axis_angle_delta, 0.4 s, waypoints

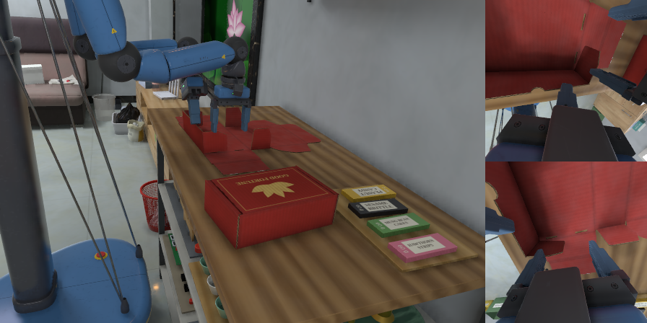R 484 -117 84, -1 -1 -100, 100 3 -1, 87. L 396 -49 87, 1 -47 -88, 2 -88 47, 0. Base. Camera 129 -1119 431, 35 85 -39, 94 -35 7

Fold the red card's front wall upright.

right position: 4.8 0.0 1.8; rotation: 0.15 -0.98 -0.10 0.8; gripper: 8.8
left position: 0.6 -0.2 -1.0; rotation: 0.07 0.95 -0.29 0.3
base: 0.0 0.0 0.0
